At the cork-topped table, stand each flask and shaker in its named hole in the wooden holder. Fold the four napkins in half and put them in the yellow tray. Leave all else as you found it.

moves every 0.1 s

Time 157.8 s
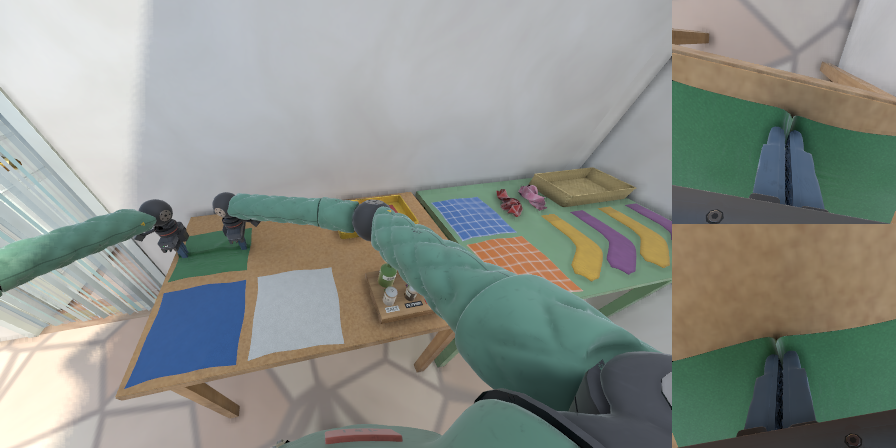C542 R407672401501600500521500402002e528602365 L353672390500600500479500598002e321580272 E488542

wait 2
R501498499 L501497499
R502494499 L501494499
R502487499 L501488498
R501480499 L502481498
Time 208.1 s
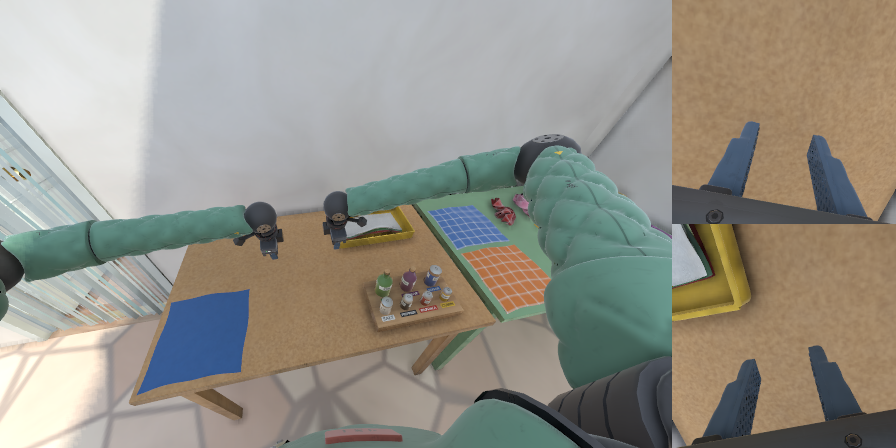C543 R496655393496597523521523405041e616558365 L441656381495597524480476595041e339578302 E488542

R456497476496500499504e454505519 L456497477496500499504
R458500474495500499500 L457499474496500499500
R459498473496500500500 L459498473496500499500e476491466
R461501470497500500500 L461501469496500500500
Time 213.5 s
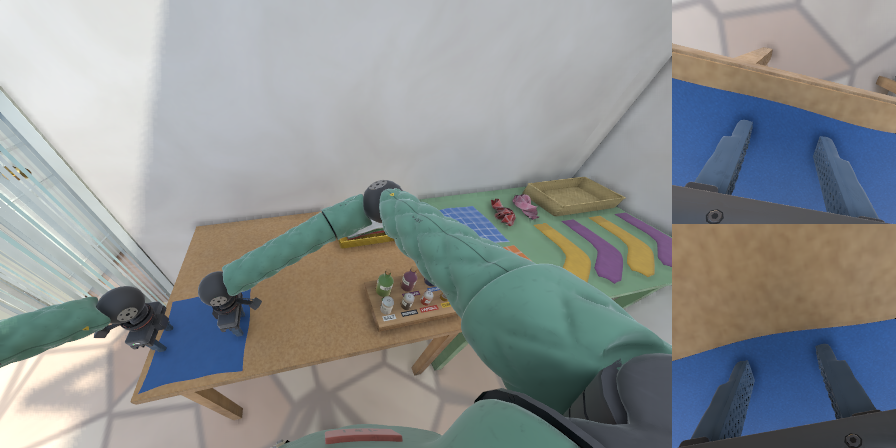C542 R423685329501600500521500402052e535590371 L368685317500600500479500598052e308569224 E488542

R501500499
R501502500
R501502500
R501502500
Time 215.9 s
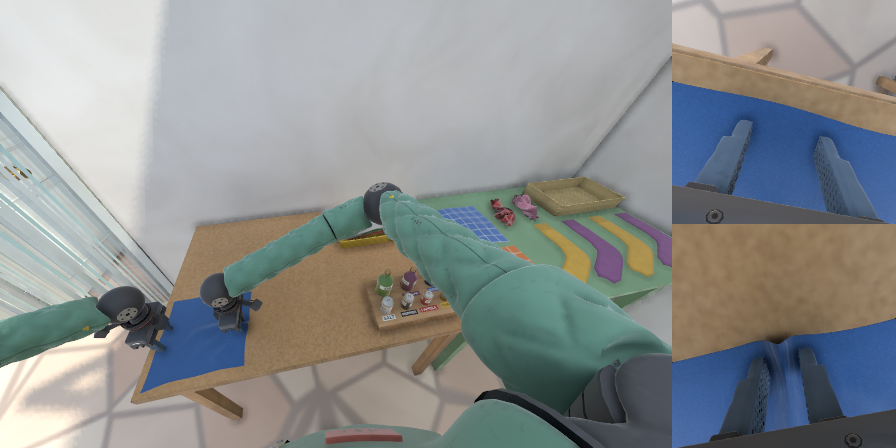C542 R422687329500600500520500402025e535591371 L367685318500600500479500598052e308569224 E488542

hold
R502502499500500501492
hold
hold
hold
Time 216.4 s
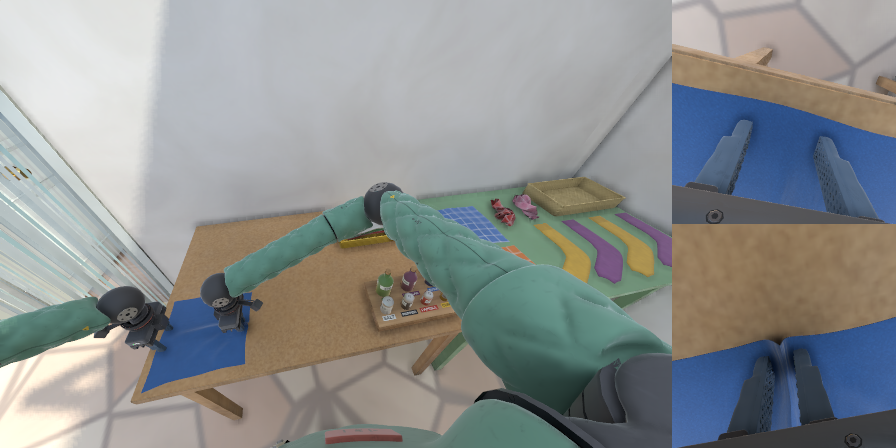C542 R422687329499600500520500402018e535592371 L368685317500600500479500598052e308569224 E488542

R501501499500500500493
hold
R501502500
hold
R502502499500500500494
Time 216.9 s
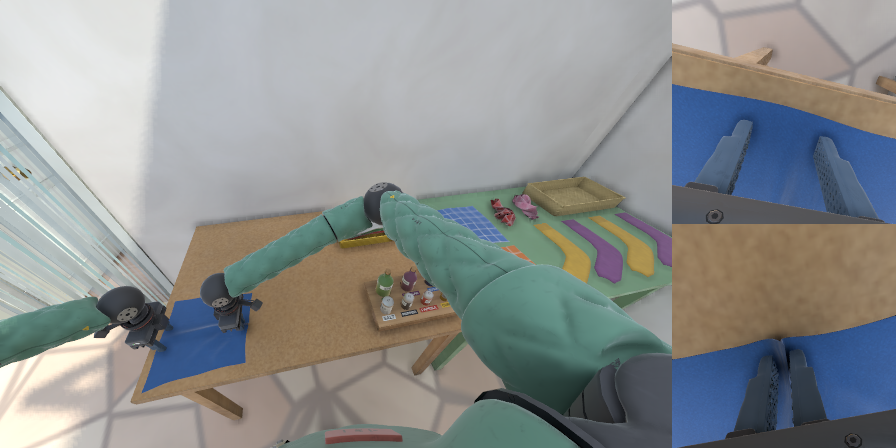C542 R422687329500600500520500402011e535592371 L367685318500600500479500598052e308569224 E488542

R502502499500500500494
hold
hold
hold
R501501499
hold
hold
R502502499
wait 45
L501499500
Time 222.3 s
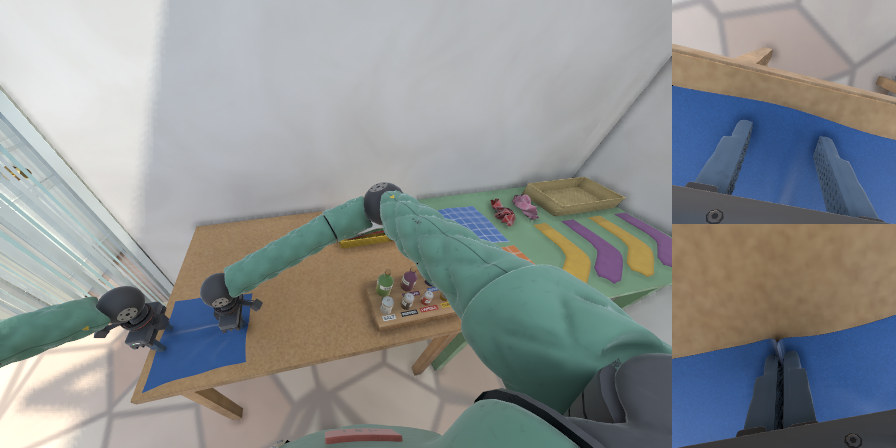C542 R422687329500600500520500402002e535592371 L368685318500600500479500598052e308569224 E488542

L502501500
L502502500500501500500
L502502500
L501501499
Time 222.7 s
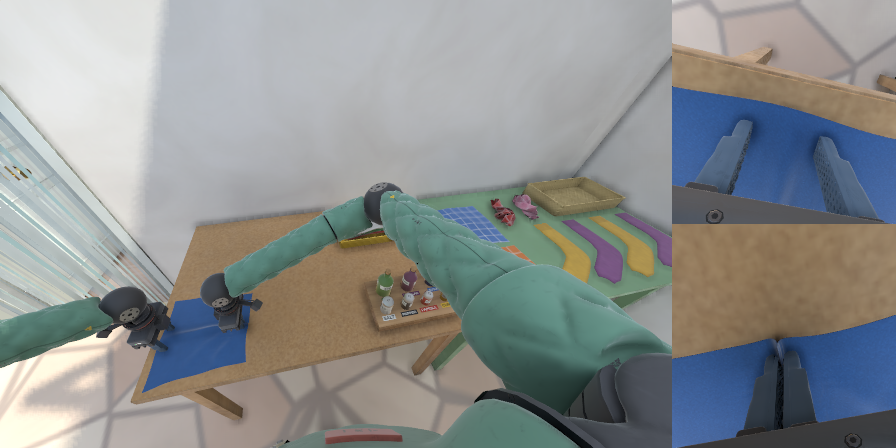C542 R422687329500600500520500402002e535592371 L368686318500600500480500598052e308570225 E488542

L501501499
L501501499
L501501499
L501501499
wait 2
L501501499500500500490
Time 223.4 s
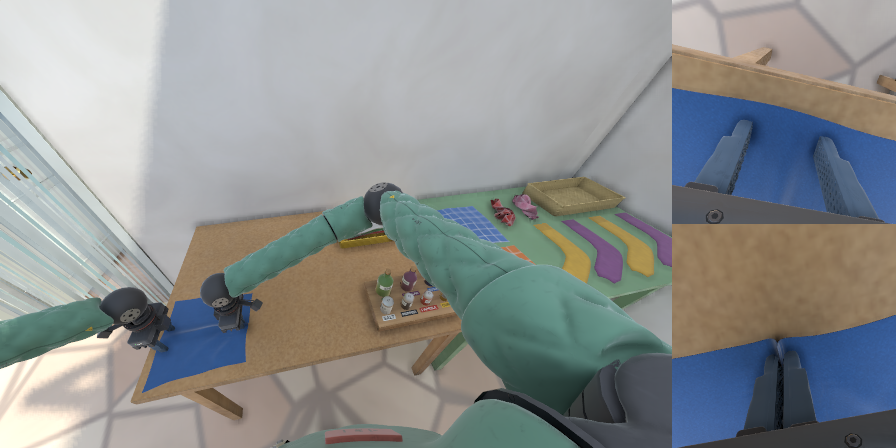C542 R422687329499600500520500402002e535592371 L368687318500600500480500598052e308570225 E488542

L501501499500500500490
L501501499500500500490
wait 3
L501501499500500500495
hold
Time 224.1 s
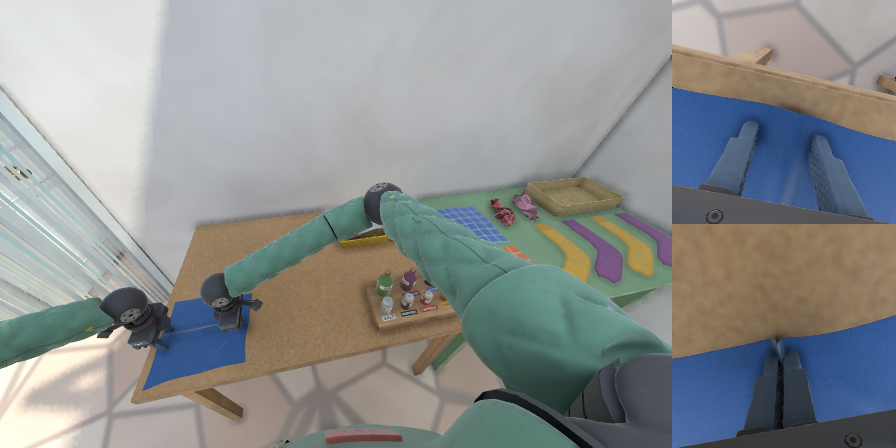C542 R422687329499600500520500402002e535592371 L368687318500600500480500598043e308570226 E488542

hold
hold
L501501499500500500492
hold
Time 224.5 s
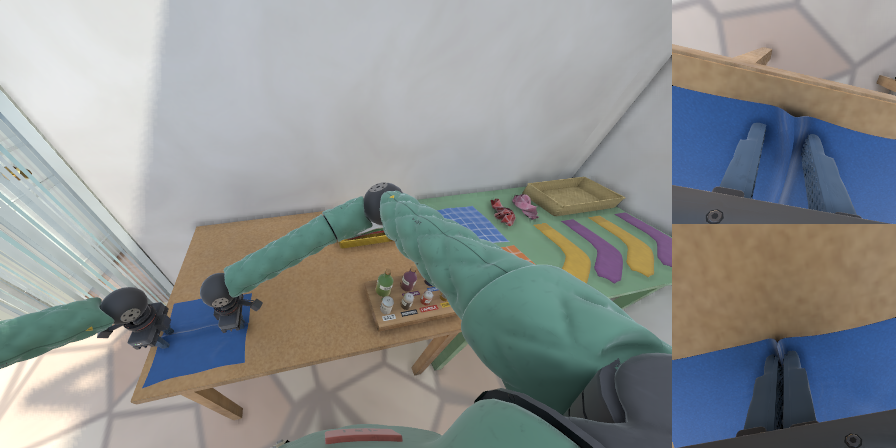C542 R422687329499600500520500402002e535592371 L368687318500600500480500598031e308570226 E488542

hold
hold
L501501499500500500494
hold
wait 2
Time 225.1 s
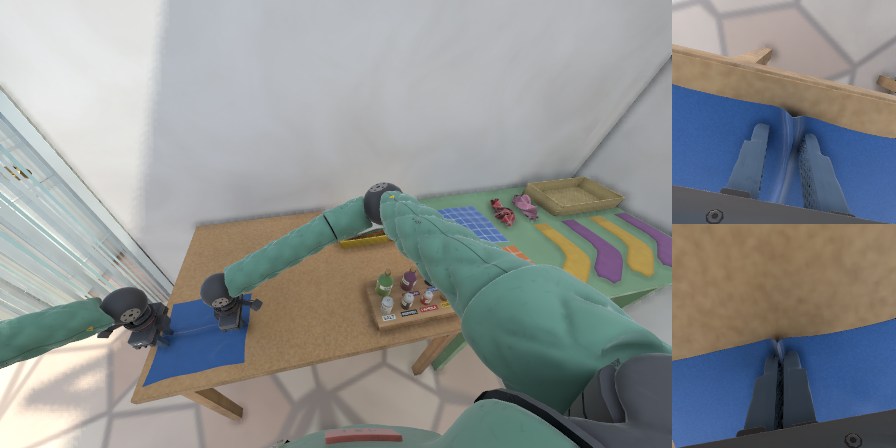C542 R422687329499600500520500402002e535592371 L368687318500600500480500598026e308570226 E488542

L501501499500500500492
hold
hold
hold
L501501499500500500493
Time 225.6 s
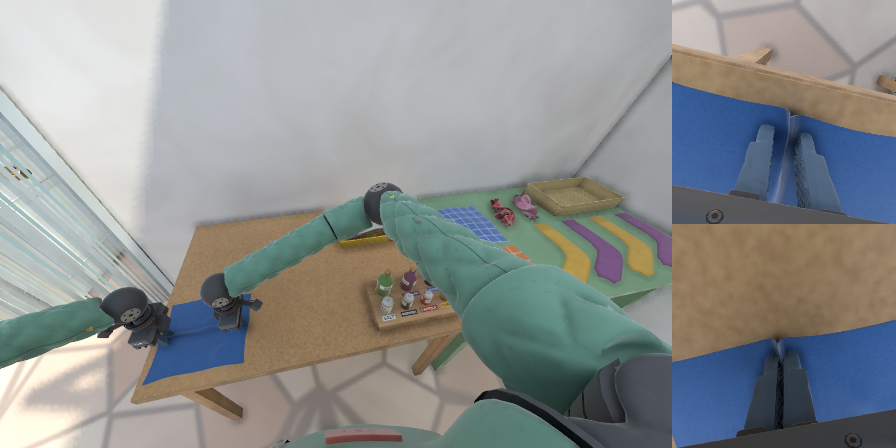C542 R422687329499600500520500402002e535592371 L368687318500600500480500598018e308570226 E488542

hold
hold
hold
L501501499500500500494
L501501499500500500494
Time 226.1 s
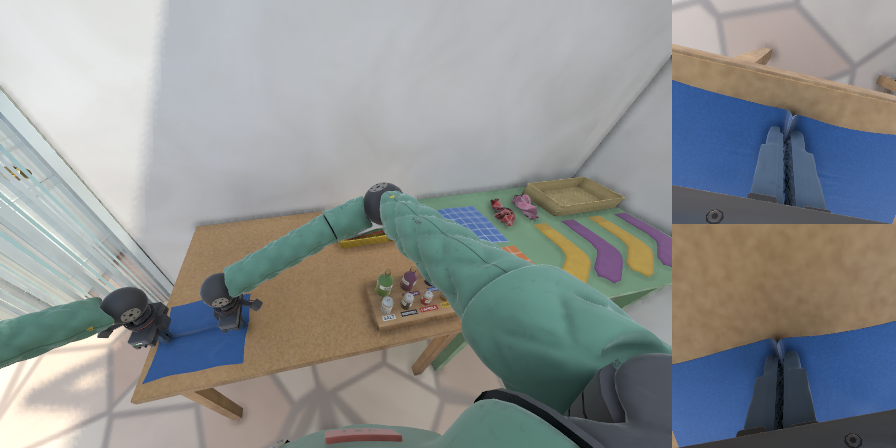C542 R422687329500600500520500402002e535592371 L368687318500600500480500598004e308570226 E488542

L501501498
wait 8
L501502498
hold
L501501498
hold
hold
hold
hold
hold
L501502498
hold
L501501498
hold
hold
hold
hold
L501502498
hold
L501501498
hold
hold
hold
hold
hold
L501502498
hold
L501501498
hold
hold
hold
L501502498
hold
L501501498
hold
hold
hold
hold
L501502498
hold
L501501498
hold
hold
hold
hold
R501499499 L501498499500500500500
hold
L501499499500500500495
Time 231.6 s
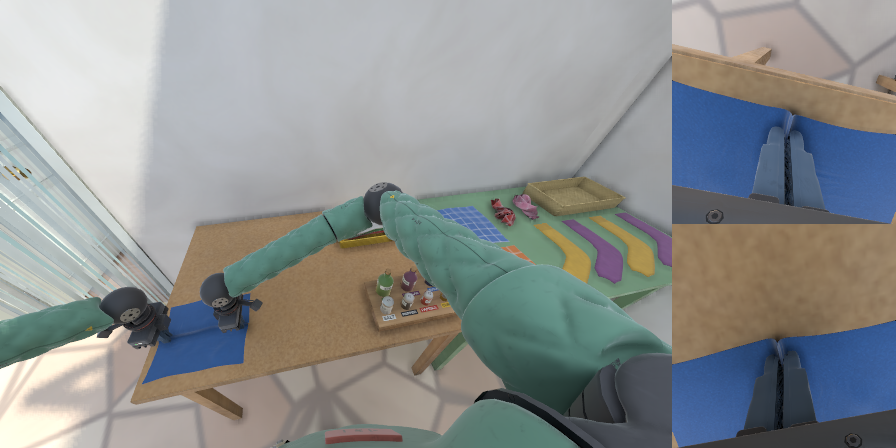C542 R422687329500600500520500402002e535591371 L368687318500600500480500598003e308570225 E488542

hold
R501499499500500500506 L501498499500500500506
hold
hold
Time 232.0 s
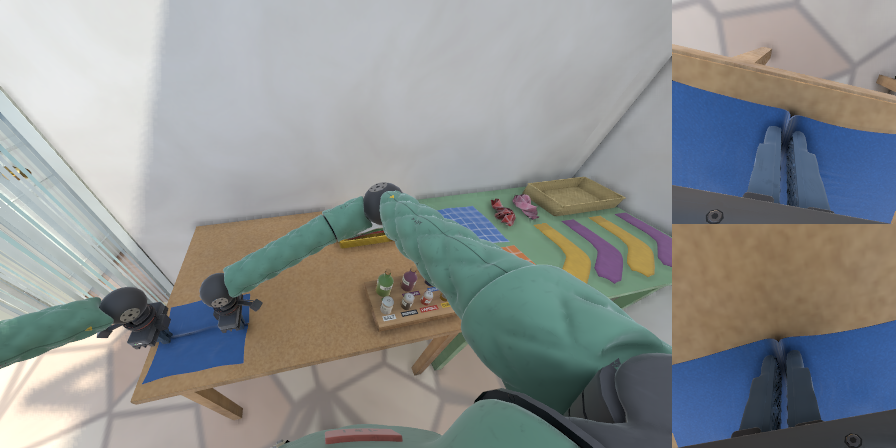C542 R422687329500600500520500402007e535592371 L368687318500600500480500598007e308570225 E488542

hold
R501499500500500501495 L501499499500500500493
hold
hold
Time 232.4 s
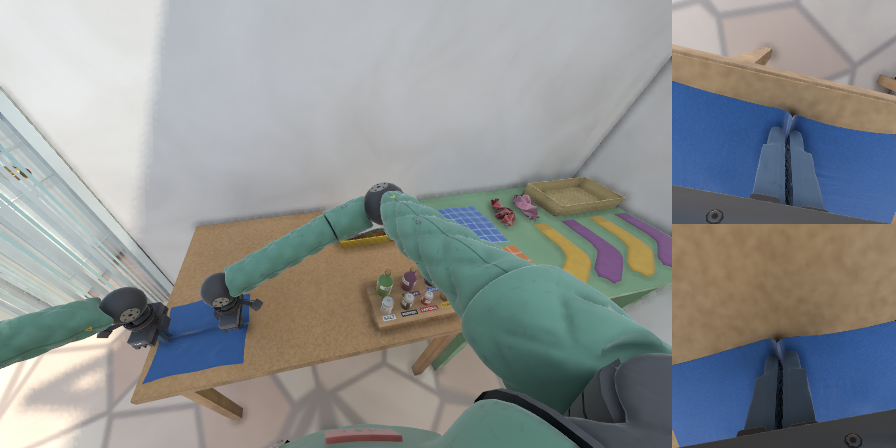C542 R422687329499600500520500402002e535592371 L368687318500600500480500598002e308570225 E488542

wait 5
R501497499 L501497499
R502493499501500500500 L501493498
R502487499 L502487498
R501480499 L502481499
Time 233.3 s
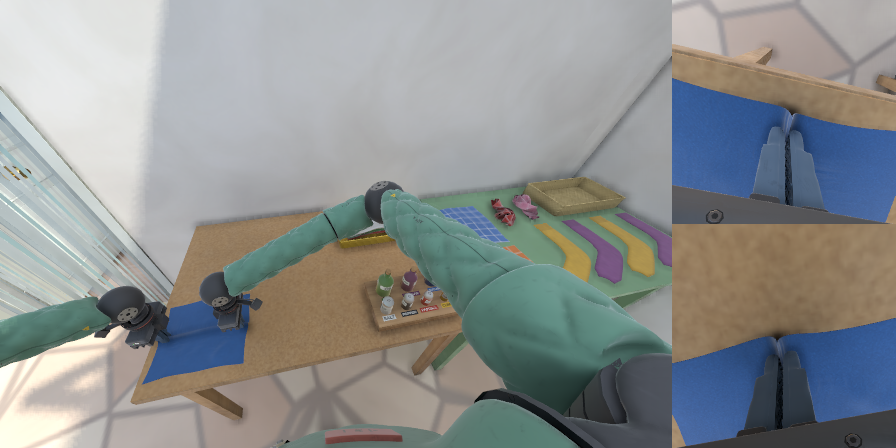C542 R423684329499600500520501402002e536590371 L368684317500600500480500598002e308569224 E488542

R501473499 L501473500
R501466499 L501466500
R501460499e498479505 L501459500
R501454499e497475505 L501455499499500500500
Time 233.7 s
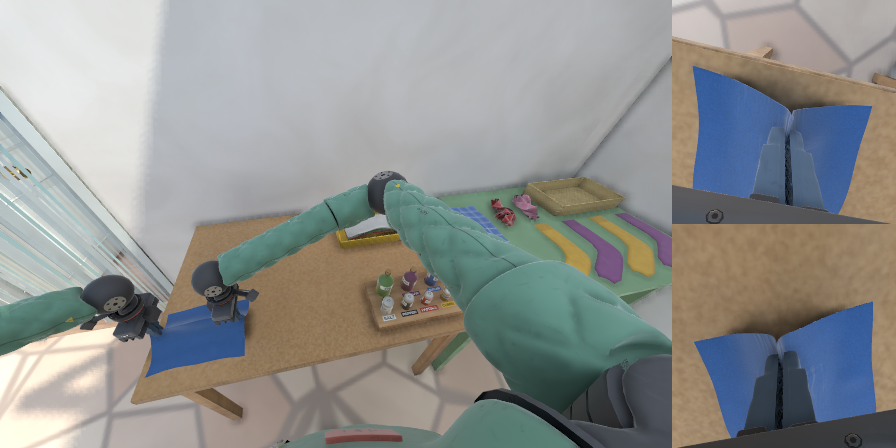C542 R423670329499600501520501402002e537582374 L368671318500600500480500598002e307565219 E488542

R501451498e499475505 L502450499
R502448500e501473505 L502447500
R506453504 L506453504
R512460510 L512461510501500500500
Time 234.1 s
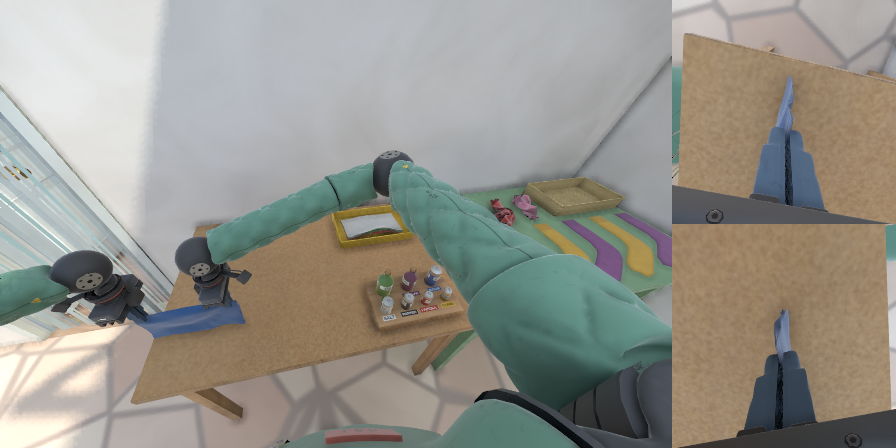C542 R423650330499600501520501402002e539570377 L369650319500600500480500598002e307560214 E488542

R522475519502500500500 L522475521502500501500
R531486529504500500500 L531486530503500501500
R537495535504500500500e538490504 L537495535504500501500e504507553
R539497538504500501500e543490503 L540498537504500501500
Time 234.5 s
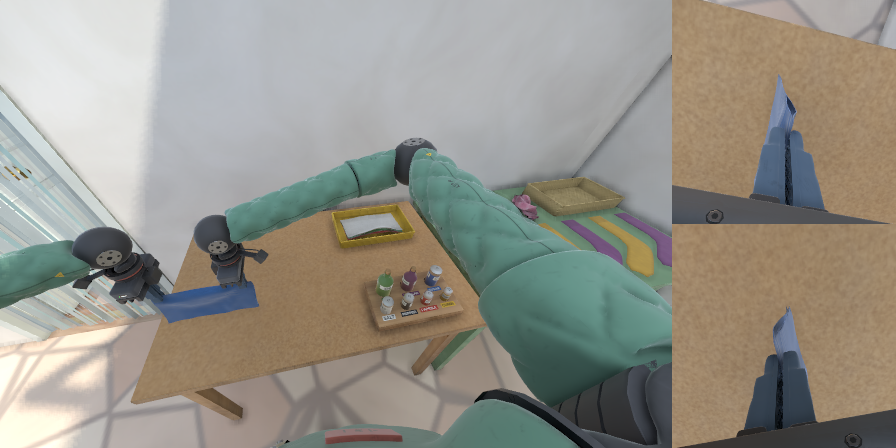C542 R435643342499600505520505402002e553564379 L380643330499600504480496598002e308562229 E488542

R540498537504500501500e543492501 L540498537505500501500
R540498536504500501500e543494499 L540498537505500501500
R539498536504500500500e543494498 L540498536505500501500
R540498537505500500500e541495496 L540498537504500501500
